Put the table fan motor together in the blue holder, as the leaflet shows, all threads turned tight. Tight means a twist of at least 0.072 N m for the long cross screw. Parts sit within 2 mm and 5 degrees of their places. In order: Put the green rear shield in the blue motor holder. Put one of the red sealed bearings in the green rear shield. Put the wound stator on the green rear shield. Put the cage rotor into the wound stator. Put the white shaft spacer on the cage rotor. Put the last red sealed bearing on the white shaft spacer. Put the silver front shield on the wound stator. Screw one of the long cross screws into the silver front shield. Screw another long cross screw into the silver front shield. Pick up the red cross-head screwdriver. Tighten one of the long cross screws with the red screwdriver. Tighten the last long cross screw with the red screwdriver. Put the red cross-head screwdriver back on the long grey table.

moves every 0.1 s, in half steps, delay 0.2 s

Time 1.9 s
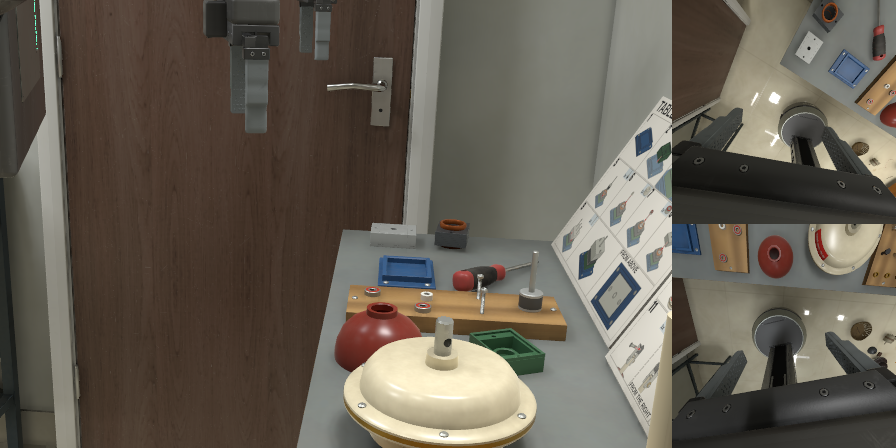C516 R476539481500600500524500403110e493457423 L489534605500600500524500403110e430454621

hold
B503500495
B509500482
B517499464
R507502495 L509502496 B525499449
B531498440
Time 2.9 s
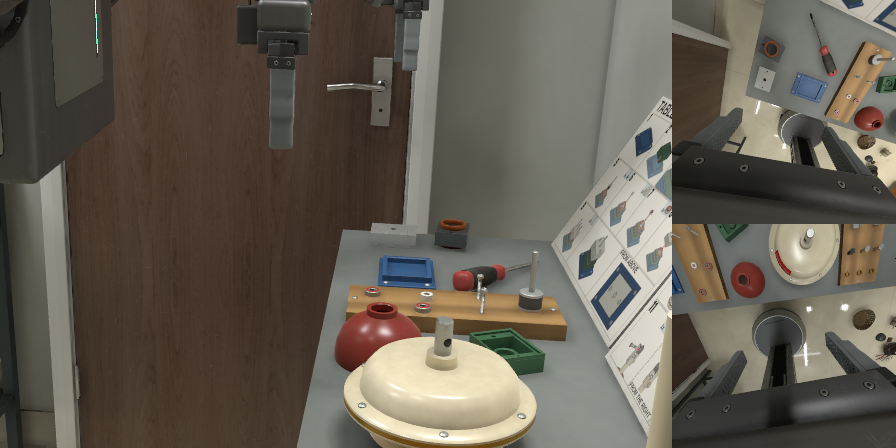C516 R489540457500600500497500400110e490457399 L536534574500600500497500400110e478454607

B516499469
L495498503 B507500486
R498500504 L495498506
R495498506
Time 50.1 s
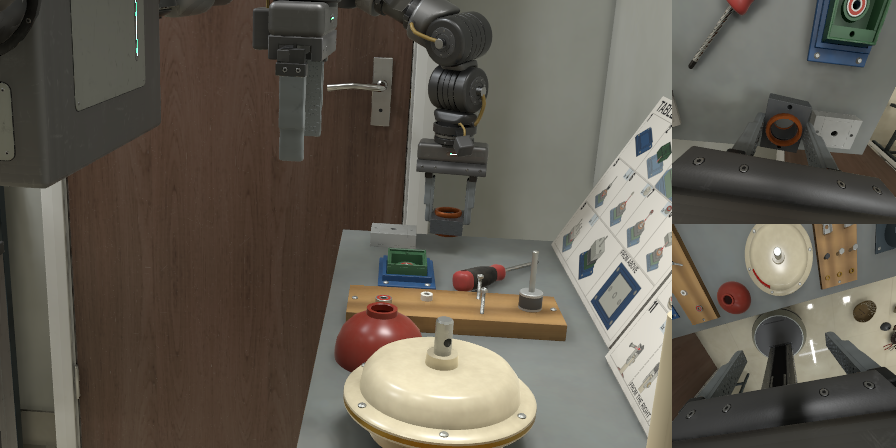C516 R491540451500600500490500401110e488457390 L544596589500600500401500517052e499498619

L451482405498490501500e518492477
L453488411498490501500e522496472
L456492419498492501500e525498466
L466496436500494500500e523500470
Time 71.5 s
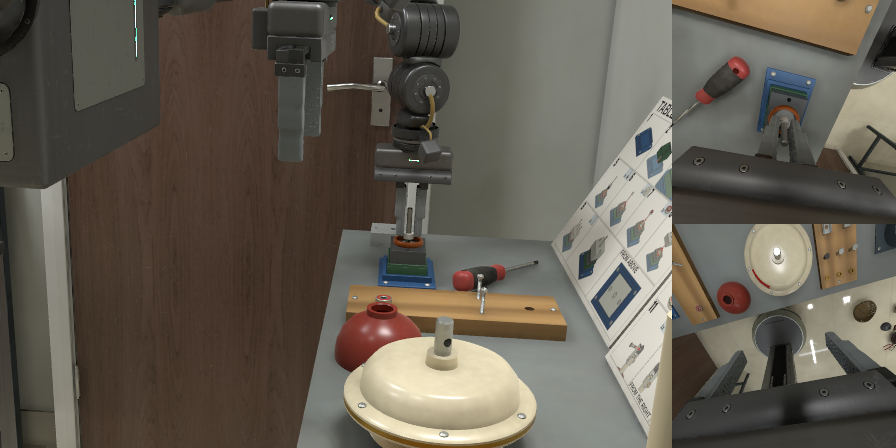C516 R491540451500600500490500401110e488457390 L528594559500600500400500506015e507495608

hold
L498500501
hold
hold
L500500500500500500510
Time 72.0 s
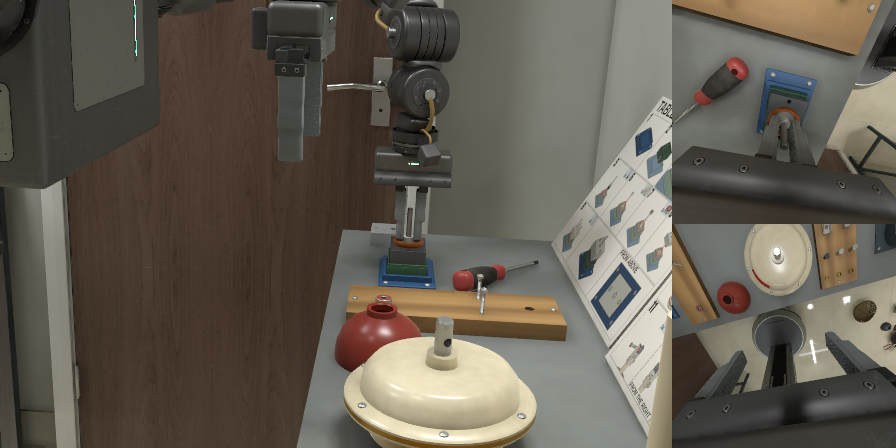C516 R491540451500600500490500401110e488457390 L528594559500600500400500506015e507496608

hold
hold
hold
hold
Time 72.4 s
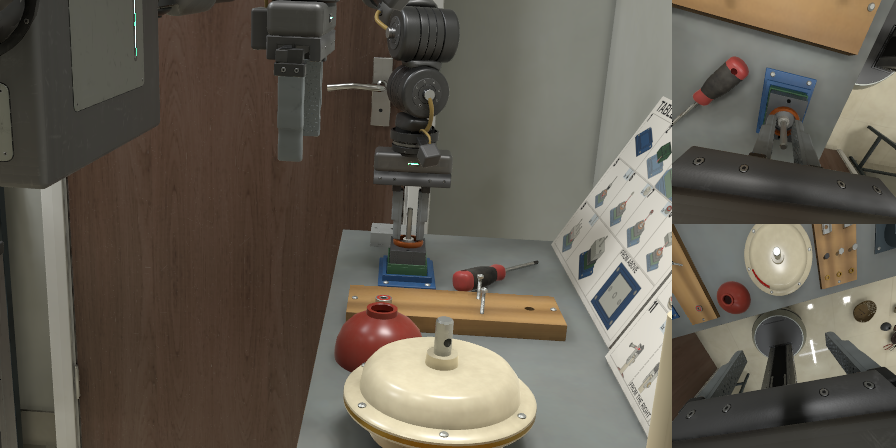C516 R491540451500600500490500401110e488457390 L528595559500600500400500506025e507496608

hold
L500480500
L499458496500500500508
L495436482
L490428461e506448474
L483452429
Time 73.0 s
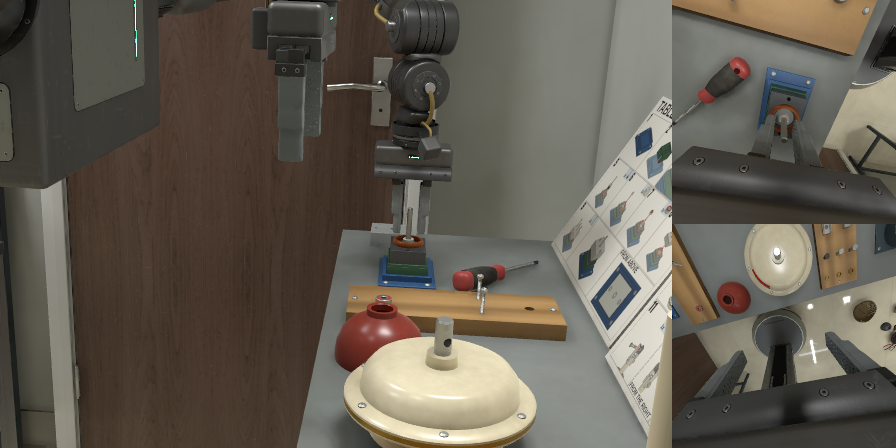C516 R491540451500600500490500401110e488457390 L528589559500600500400500506033e506492608

L477488404
L474518389
L475532391
L475544398e543526397
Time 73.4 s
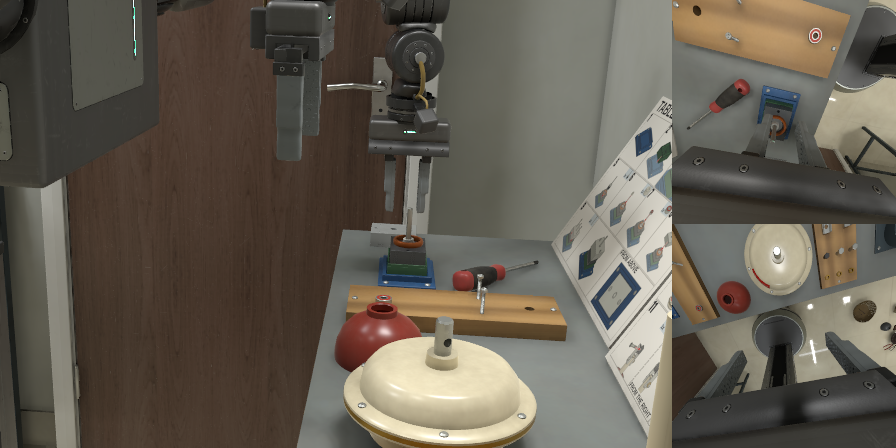C516 R491540450500600500490500401110e488457390 L524582543500600500400500506033e513488594

L476550409e536534407
L480546429
L486540449
L492534471
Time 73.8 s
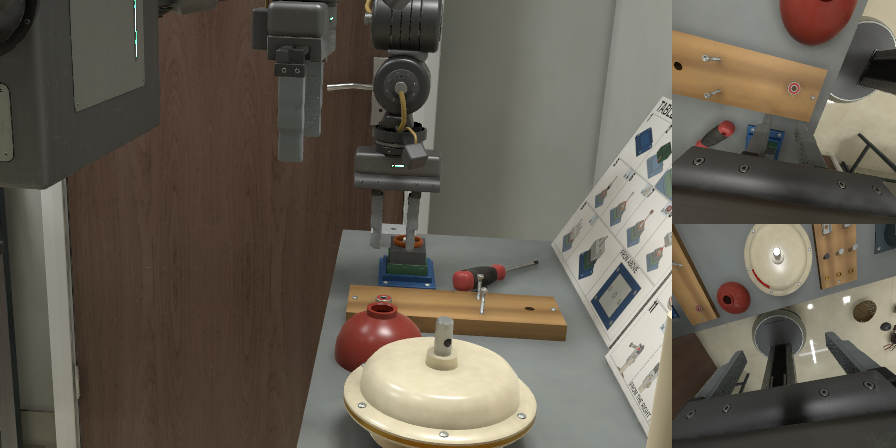C516 R491539450500600500490500401110e488457390 L519591524500600500400500506033e520494576

L498526487
L498516494
L499510498
L499506498
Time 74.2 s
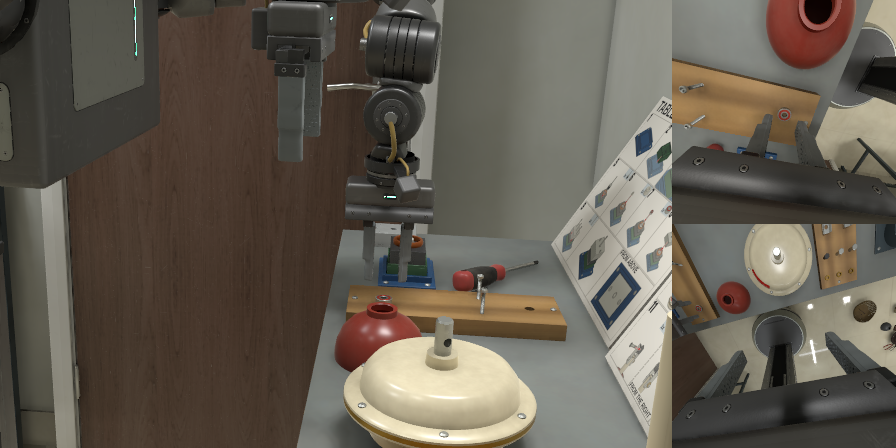C516 R491540450500600500490500401110e488457390 L517597518500600500400500506033e522499571

L500504500
hold
hold
hold
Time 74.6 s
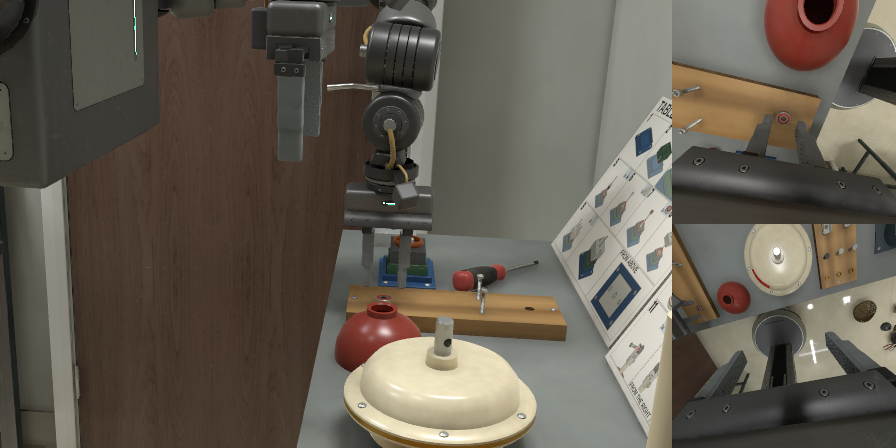C516 R491540450500600500490500401110e488457390 L517598518500600500400500506033e522500571

L498510501
L498520501
L500522500
L501518502
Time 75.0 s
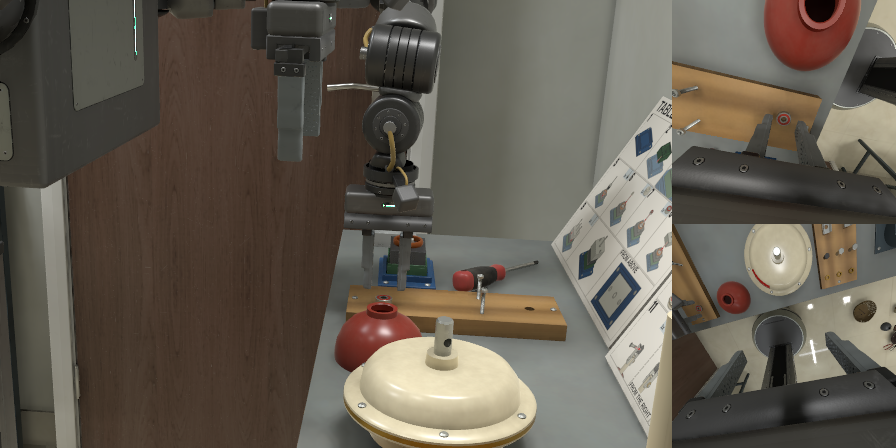C516 R491540450500600500490500401110e488457390 L517600518500600500400500506033e522502571

L500514500
L500508500
L500504500
hold
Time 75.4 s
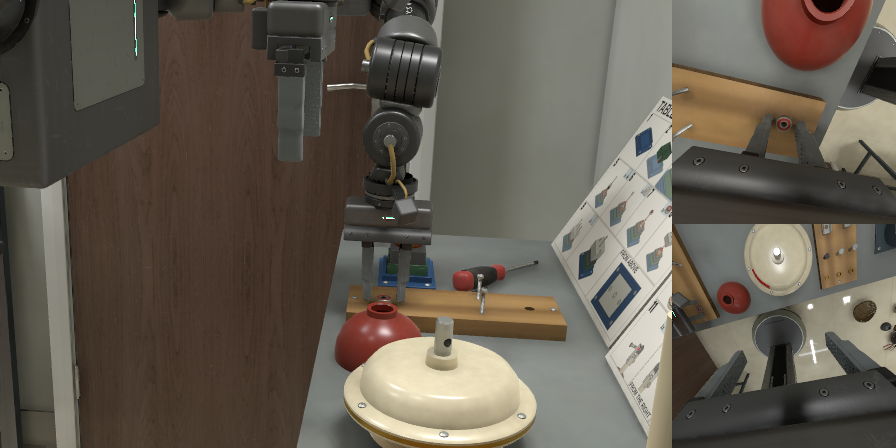C516 R491540450500600500490500401110e488457390 L517603518500600500400500506033e522504570

L500502500
L500502500500500500467
hold
hold
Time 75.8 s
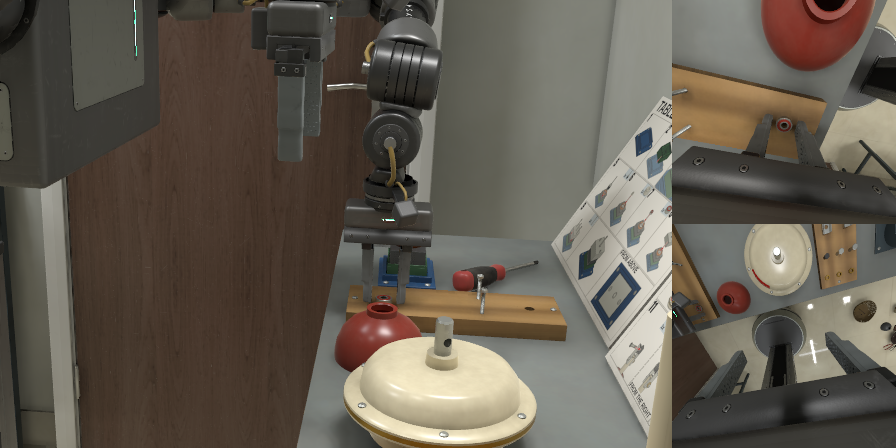C516 R491540450500600500490500401110e488457390 L517604518500600500400500506033e522504571

hold
hold
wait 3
L498482501
L501464509
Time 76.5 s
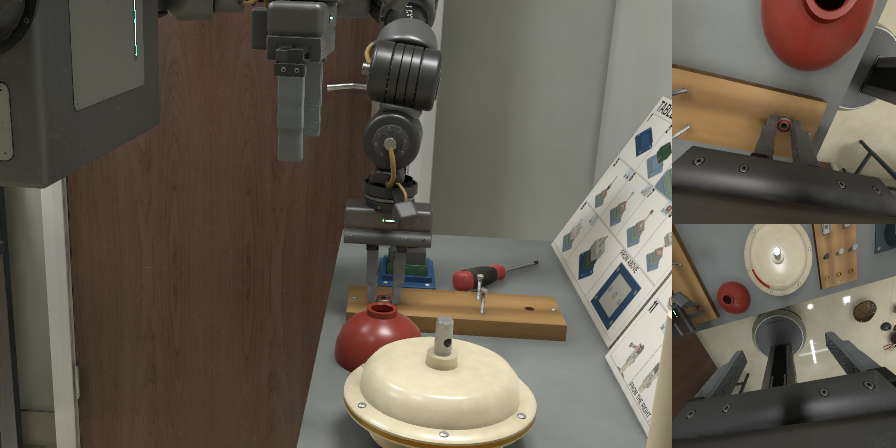C516 R491540450500600500490500401110e488457390 L517604518500600500400500506020e522504570

L509448535
L514440563e481446567
L520436581e472442585
L522440587e465448590
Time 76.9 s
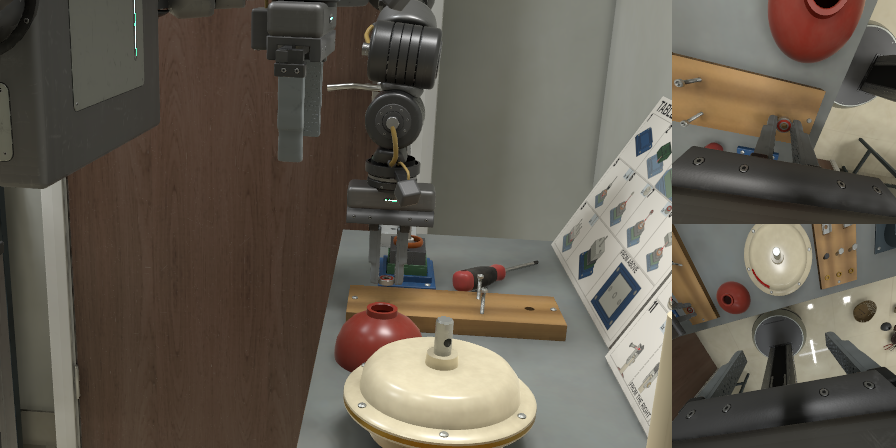C516 R491540450500600500490500401110e488457390 L519595524500600500400500506020e520497578

L522444592e459454585
L522448592e454460585
L521456590
L520466581
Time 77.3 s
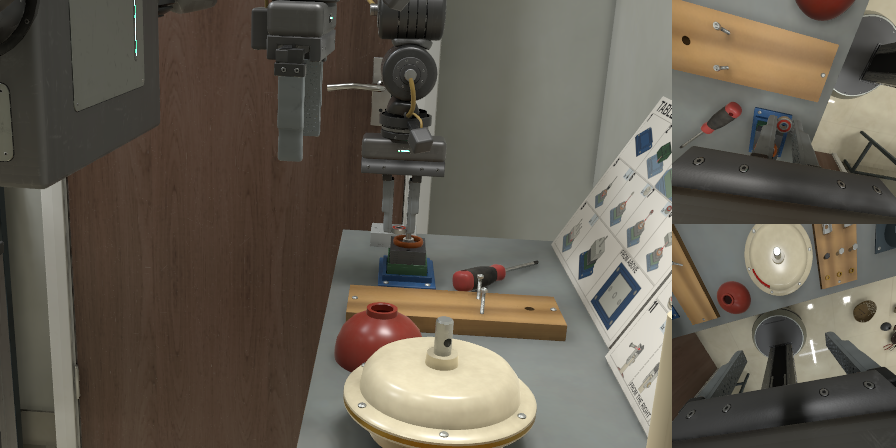C516 R491540450500600500490500401110e488457390 L524582545500600499400500506020e512487596

L517480566
L513492550
L507502531
L505508518
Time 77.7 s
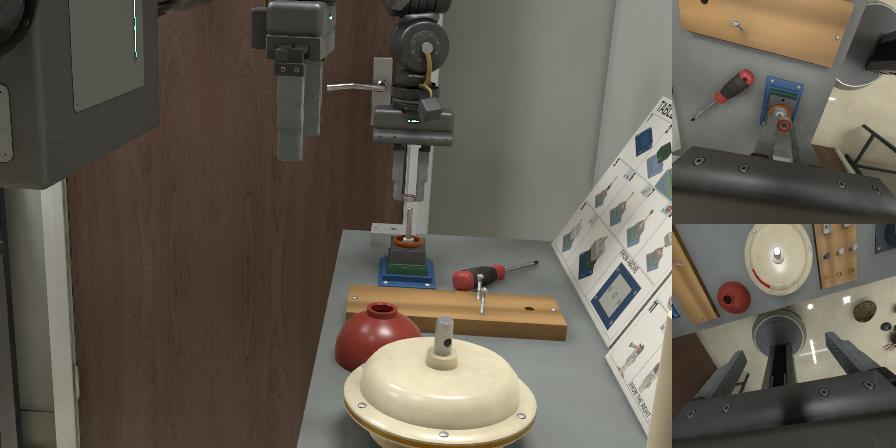C516 R491540451500600500490500401110e488457390 L527578557500600499400500506020e505485608

L503510508
L499510503
L500508500
hold
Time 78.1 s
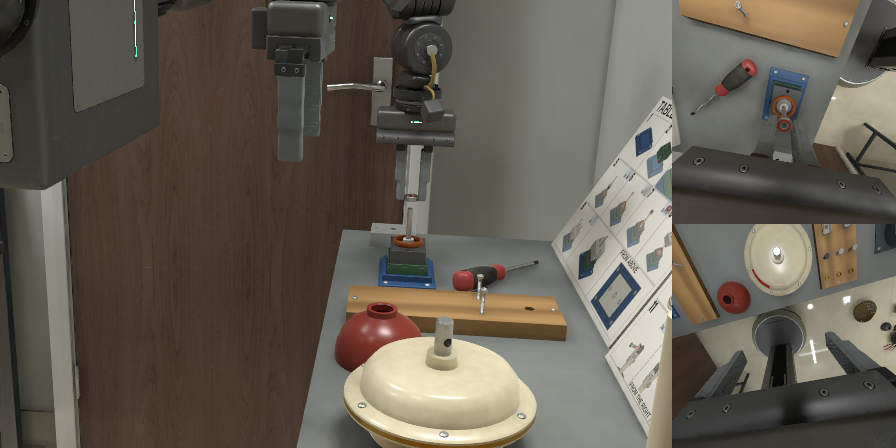C516 R491540450500600500490500401110e488457390 L528580559500600500400500506020e504486609

L500502500
hold
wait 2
L500508500
L500516500
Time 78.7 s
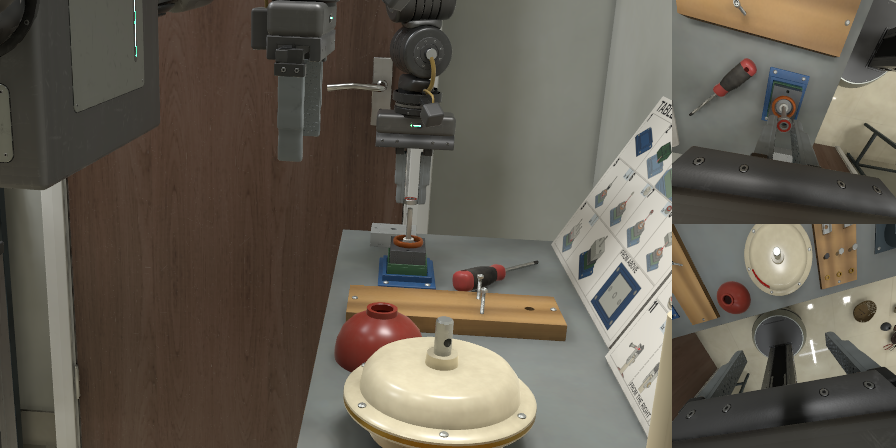C516 R491540451500600500490500401110e488457390 L528581559500600500400500506020e504487609

L500520500
L500520500
L498518501
L499516503
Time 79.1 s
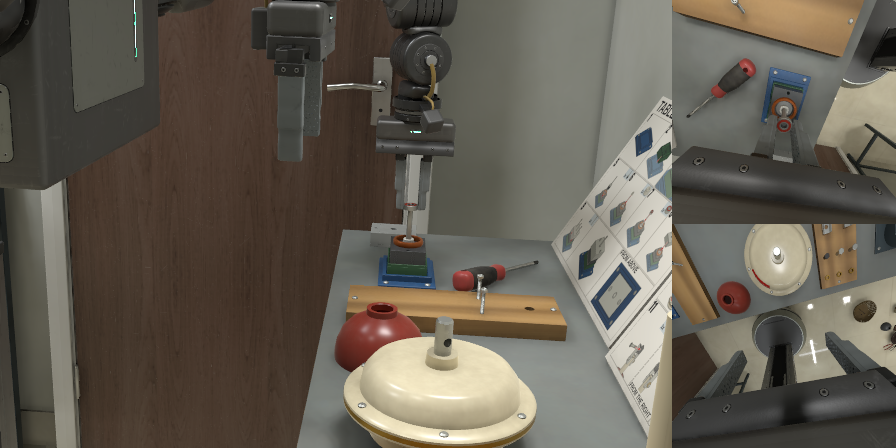C516 R491539450500600500490500401110e488457390 L528583559500600500400500506020e505489609

hold
hold
L499508503
L499502503501500502510
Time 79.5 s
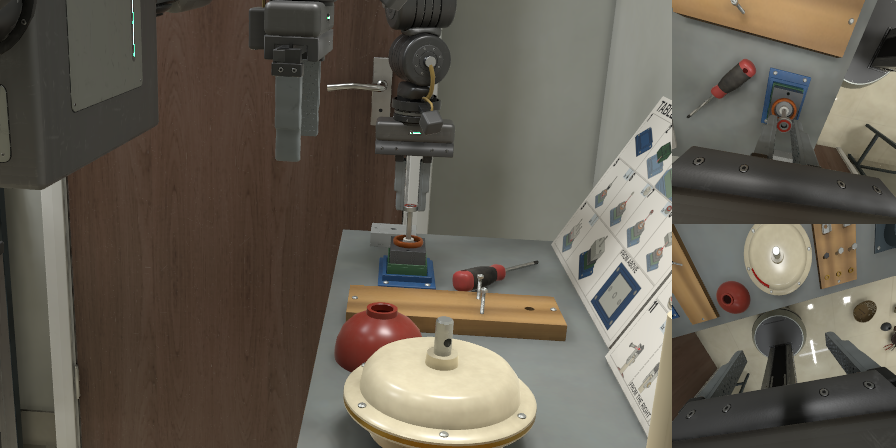C516 R491540450500600500490500401110e488457390 L528583559501600500400501506021e505489609

L499500503501500502505
hold
L499498498
L499496498
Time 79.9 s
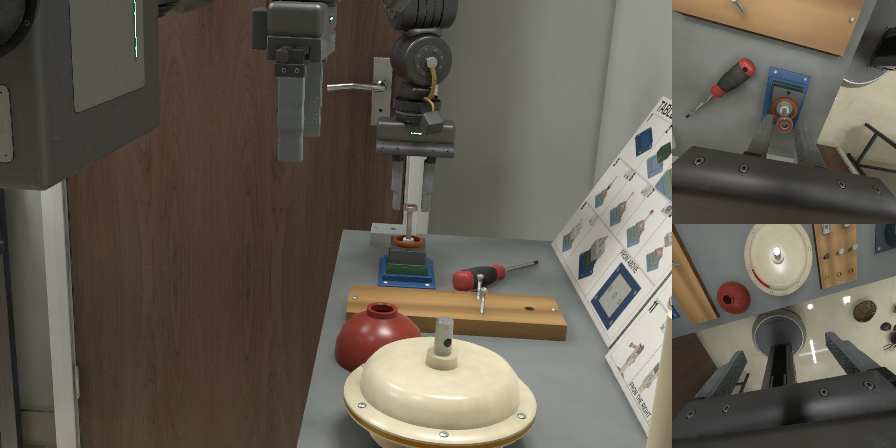C516 R491540451500600500490500401110e488457390 L528584559500600500400500506025e505489609

L499492498
L500486500
L500486500
L500488500
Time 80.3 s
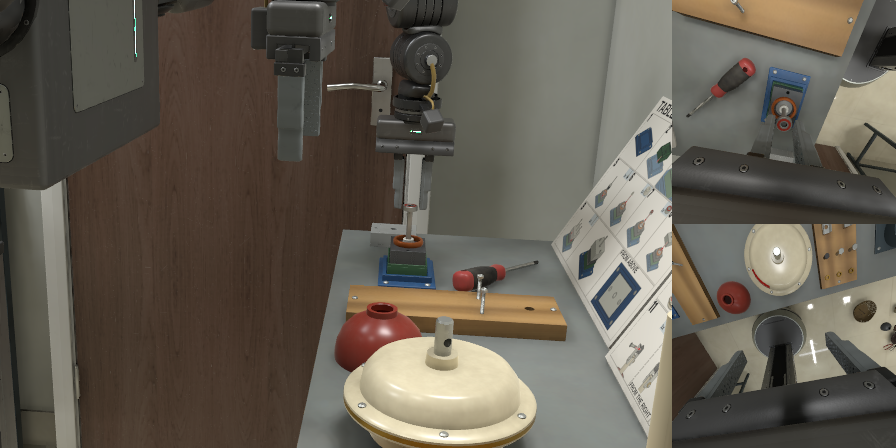C516 R491540450500600500490500401110e488457390 L528582559500600500400500506025e505488609

L499492498
hold
L500498500
L500500500500500500487
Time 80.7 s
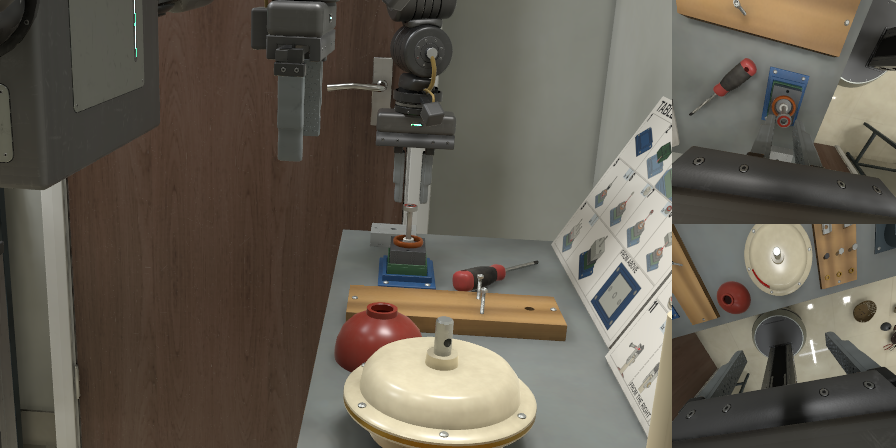C516 R491540450500600500490500401110e488457390 L528580559500600500400500506025e505487609

L500500500
L500500500
hold
L500502500
L500512500e503502498
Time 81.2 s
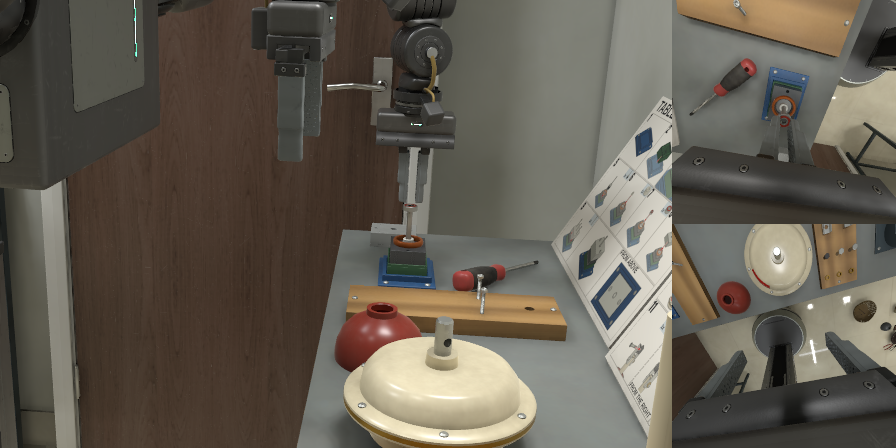C516 R491540450500600500490500401110e488457390 L528580559500600500400500506012e505487609

L500526500e504510499
L500538500e508520494
L498550501
L498566504
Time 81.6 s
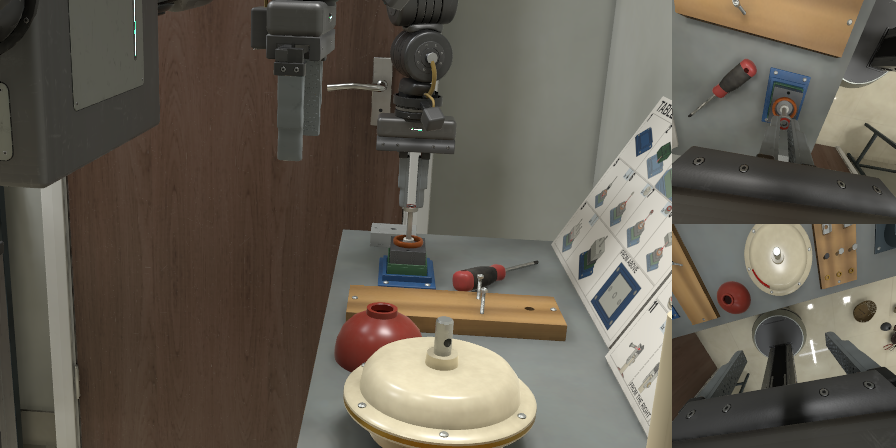C516 R491539450500600500490500401110e488457390 L528583559500600500400500506012e505488609

L499572503
L499566503
L498556504
L497542502
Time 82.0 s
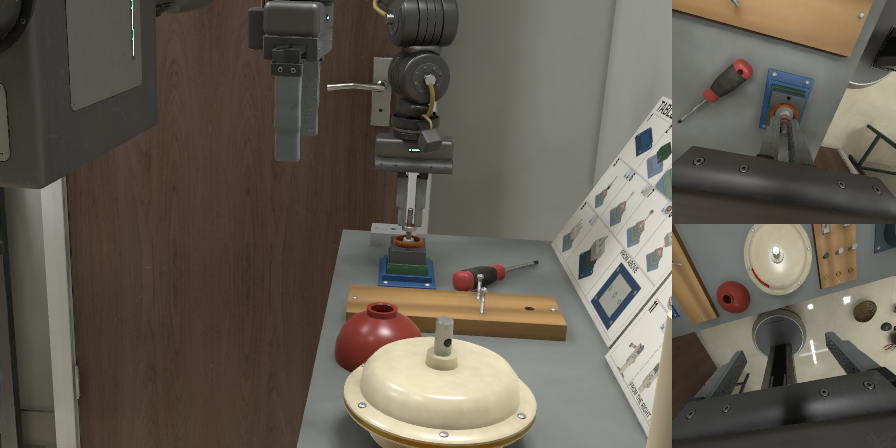C516 R491540450500600500490500401110e488457390 L528591559500600500400500506012e507494608

hold
hold
hold
L499512503
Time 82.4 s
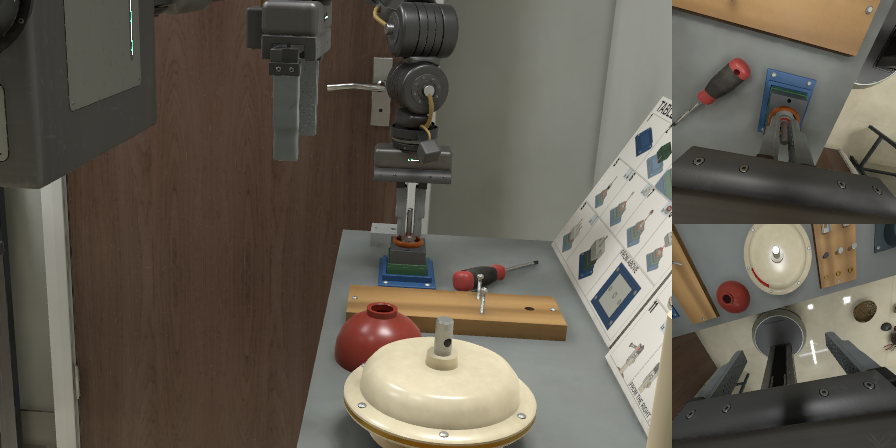C516 R490539450500600500490500401110e488457390 L528593559501600501400501506012e507495608

L498492504
L499456506
L498422511500492500540e480448516
L494436543500458500540e462458541
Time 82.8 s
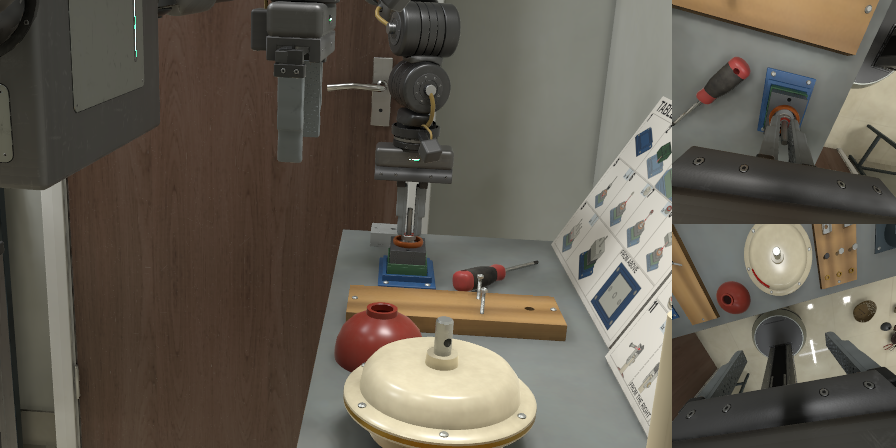C516 R492540451500600500490500401110e488457390 L528590560500600500400500506012e506493609

L490476577500422500540
L492510601500402500540
L495526605500398500540
L495534601500396500500e443530561
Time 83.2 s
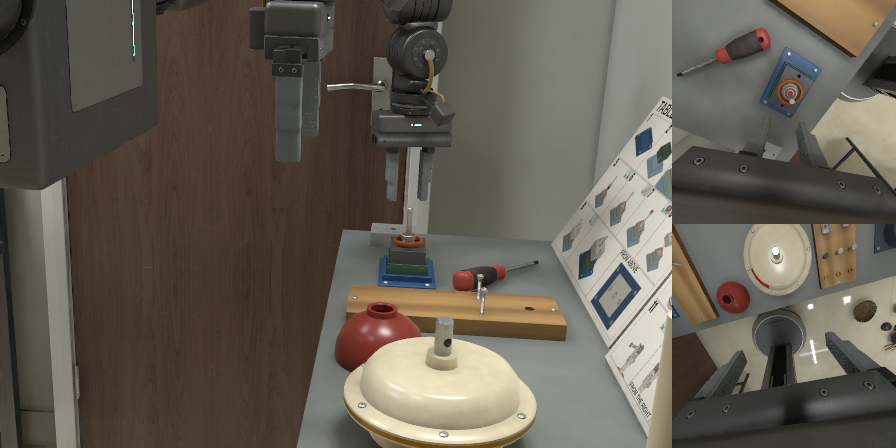C516 R491539450500600500490500401110e488457390 L527583572500600500407500462051e497490619

L493536595500398500500e450528547
L492540583502404499500
L493544571502416499500
L496542554500432500500
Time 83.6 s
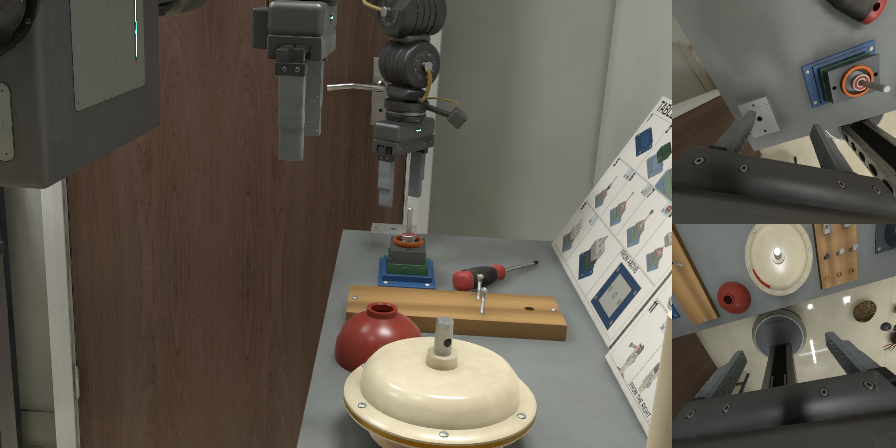C516 R491539450500600500490500401110e488457390 L526590592500600500454500411077e487496630

L499534537500452500500
L499524520500472500500
L498518508502488499500
L499512503
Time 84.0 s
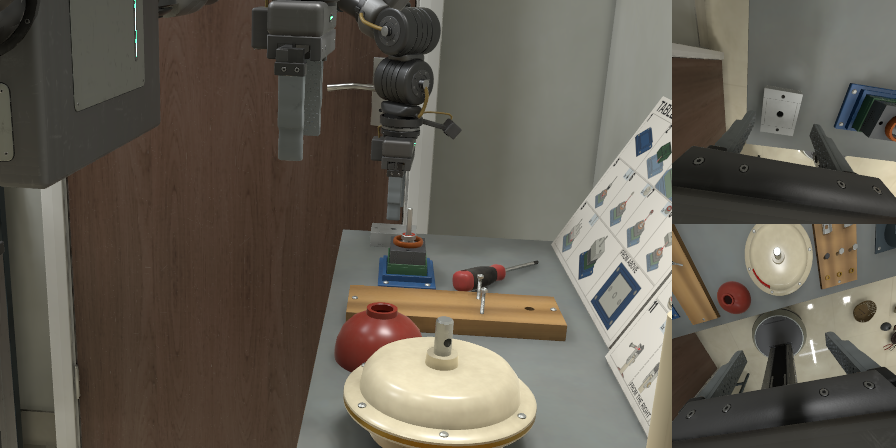C516 R491539451500600500490500401110e488457390 L525597600500600500490500400077e483501634

L501508502500500500500
L500506500
hold
L500502500
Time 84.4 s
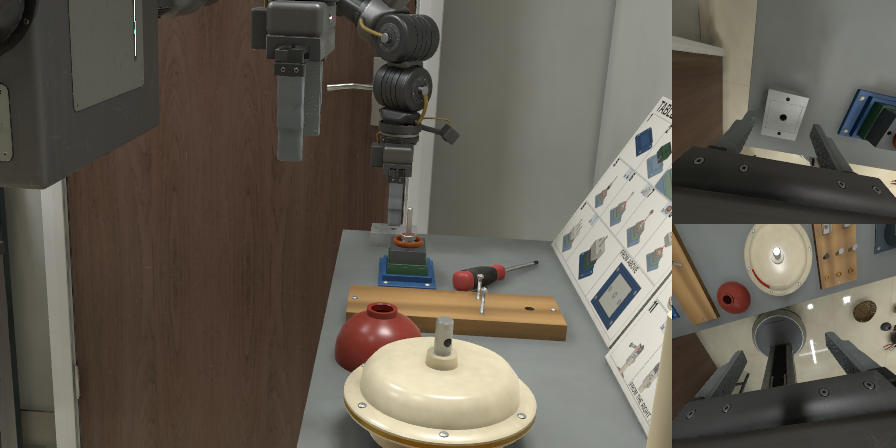C516 R491540451500600500490500401110e488457390 L525599601500600500492500400077e483502633

hold
hold
hold
hold
hold
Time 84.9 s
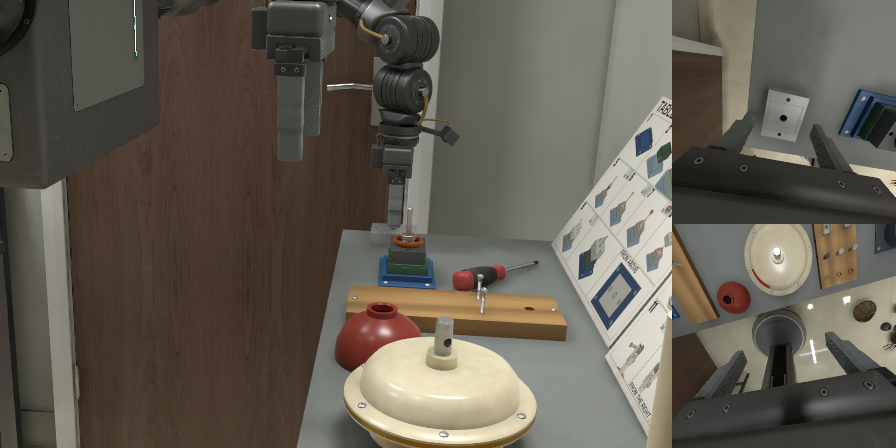C516 R491540451500600500490500401110e488457390 L526600601500600500492500400077e483502633

L497514499
L498526501
L498532501
L501526502
L500520500
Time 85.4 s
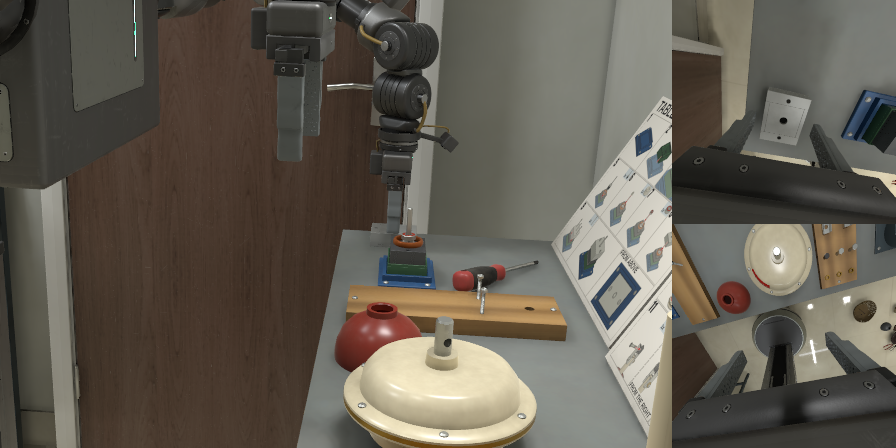C516 R491540450500600500490500401110e488457390 L525604601500600500492500400077e484504633

L500512500
L499508498
Le503494498
L500502500
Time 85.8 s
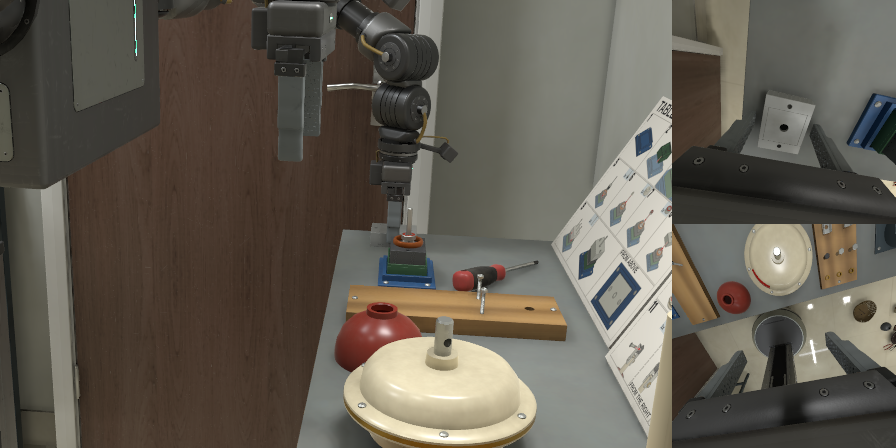C516 R491540450500600500490500401110e488457390 L525607601500600500492500400077e484506633

hold
hold
L500500500500500500460
L500498500500500500460
L500498500500500500460
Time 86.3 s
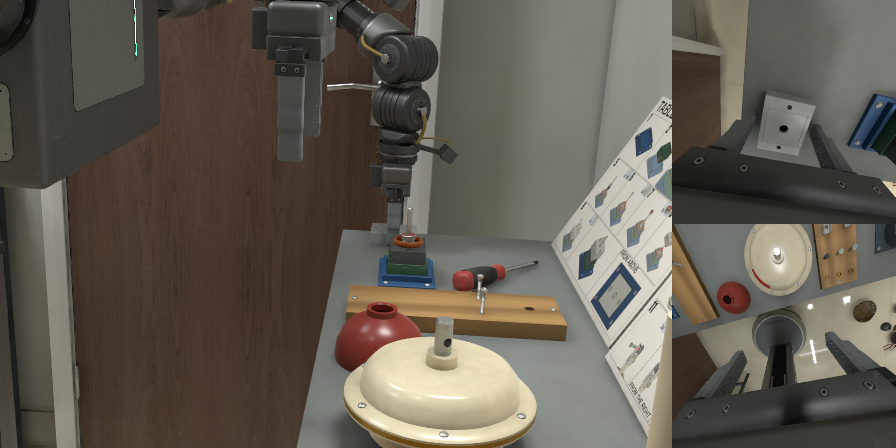C516 R491540451500600500490500401110e488457390 L525607601500600500492500400077e485505632

L500500500500500500460
L500500500500500500460
L500500500500500500490
L500500500500500500490
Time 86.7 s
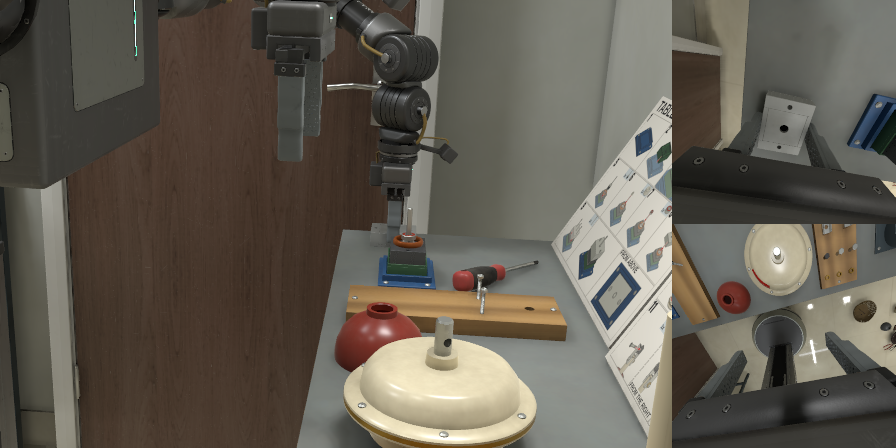C516 R491540451500600500490500401110e488457390 L525607601500600500492500400057e485505632

L500500500500500500490
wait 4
L499482498
L499458496500506500500
L502430479500536500500
L502412457500572500500
L503408434500592500500e523446477
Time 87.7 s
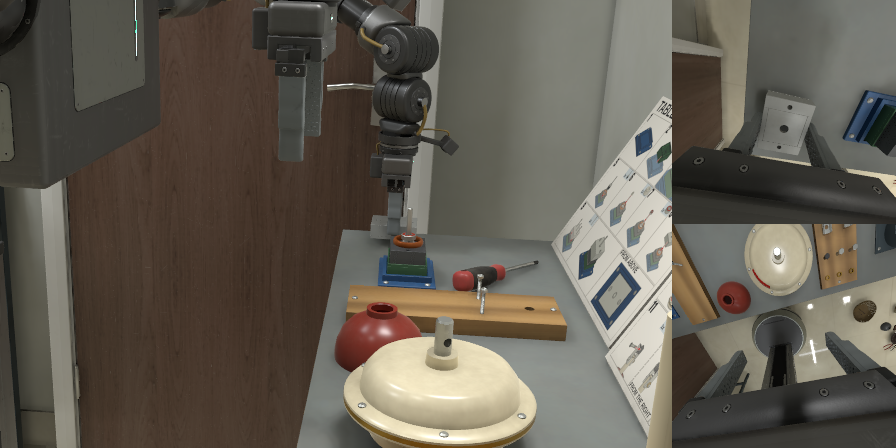C516 R491540451500600500490500401110e488457390 L526600600500600500482500402057e484502633

L506418421501598502500
L507430408501598502500
L508438399500600500500
L508450399500596500500
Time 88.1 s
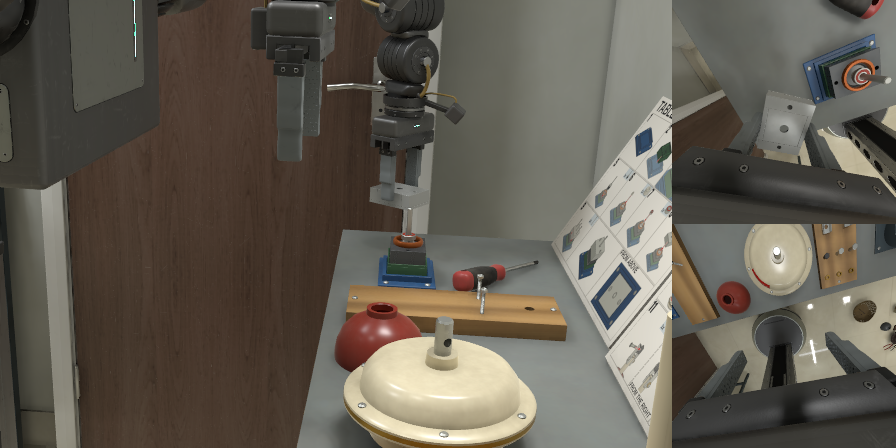C516 R491540450500600500490500401110e488457390 L526583585500600500425500434057e490491627

L506462403500590500500e552460435
L505480416498574501500
L504496436498554501500
L503506459498532501500
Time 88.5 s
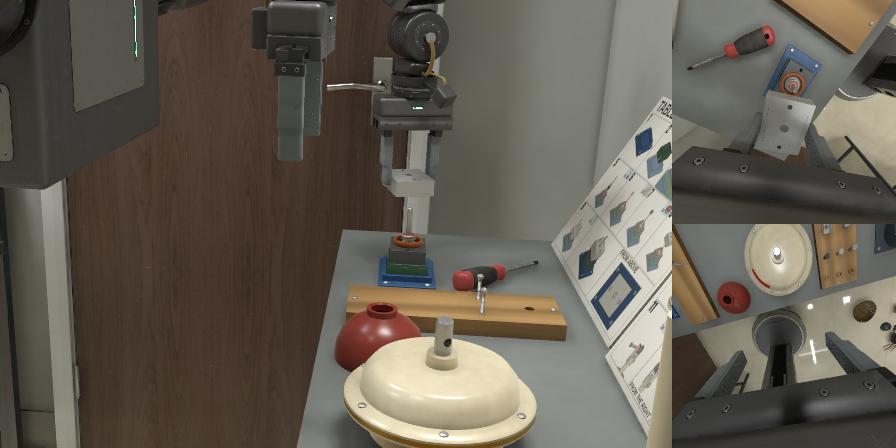C516 R491540450500600500490500401110e488457390 L528575565500600500400500490057e500484614

L500512478500516500500
L499512491
L499510496
L502506499
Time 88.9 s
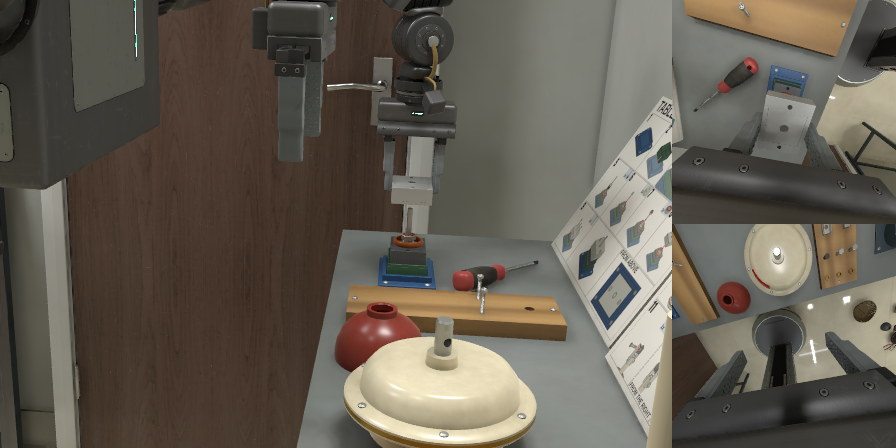C516 R491540451500600500490500401110e488457390 L528578559500600500400500506057e504485609

L500504500
hold
hold
hold
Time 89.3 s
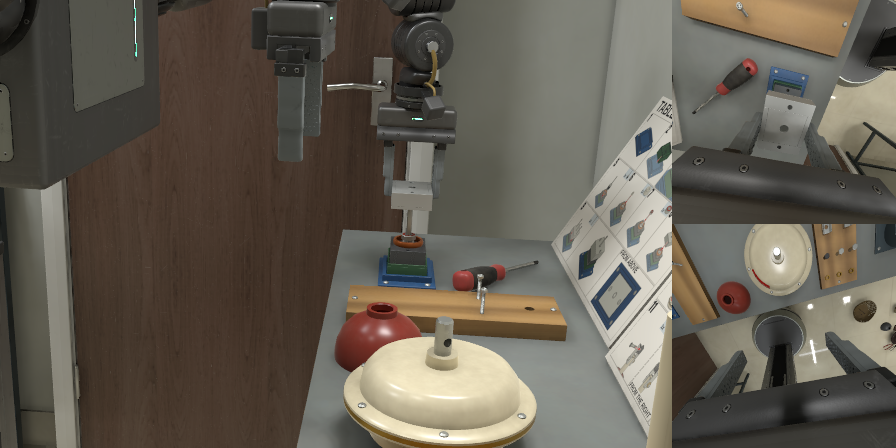C516 R491540450500600500490500401110e488457390 L528578559500600500400500506057e504485609

L500512500
L500526500
L499546498
L500558500
L500560500e511534495
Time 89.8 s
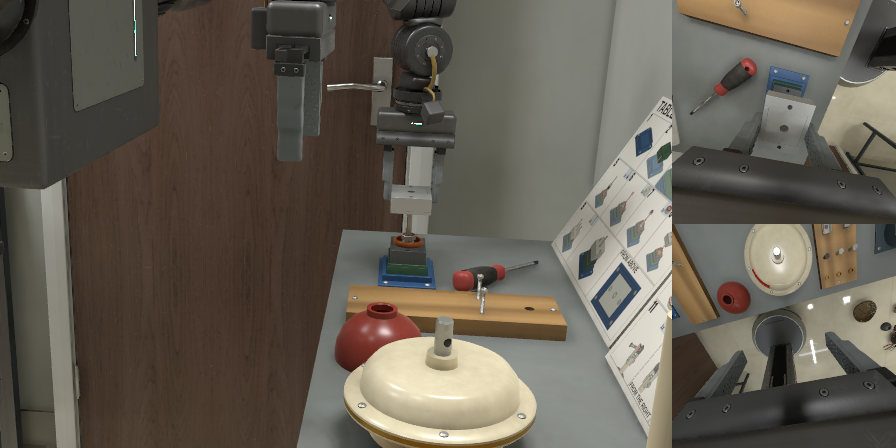C516 R491540450500600500490500401110e488457390 L528582559500600500400500506057e505489609

L500550500499500498500e508528494
L499534498
L497520499
hold
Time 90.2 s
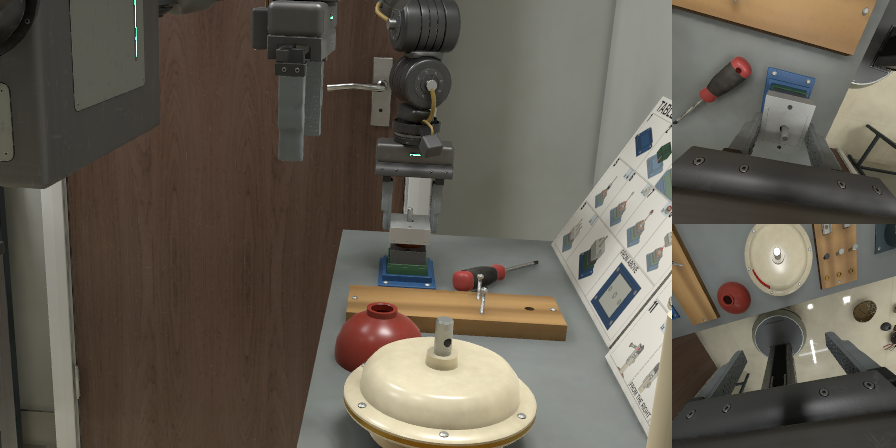C516 R491540451500600500490500401110e488457390 L528594559500600500400500506057e507495608

L500504500
hold
hold
L500502500500500500513
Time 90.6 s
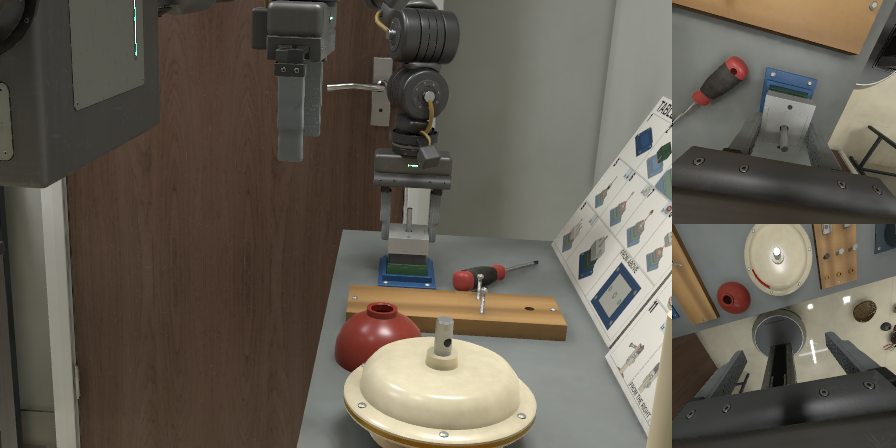C516 R491540450500600500490500401110e488457390 L528595559500600500400500506057e507496608

hold
hold
hold
hold
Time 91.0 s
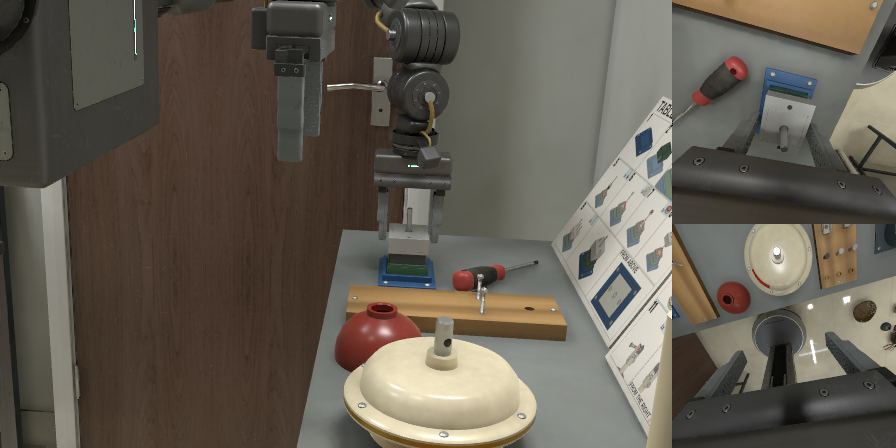C516 R491540451500600500490500401110e488457390 L528596559500600500400500506070e507496608

hold
L500482500
L501462497500498500500
L507442483500486500500
L517438461500468500460
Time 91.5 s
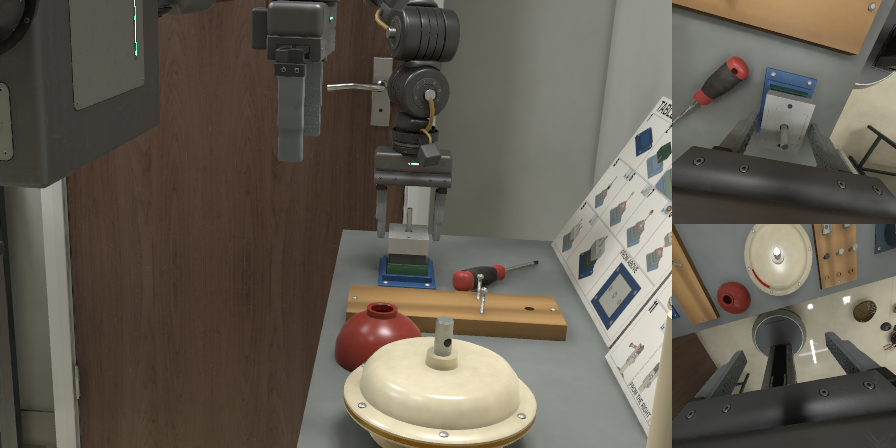C516 R491540451500600500490500401110e488457390 L528592559500600500400500506070e507494608

L531456432500440500460
L542482410500416500460e543490419
L546502398501402502460
L548508397500400500473
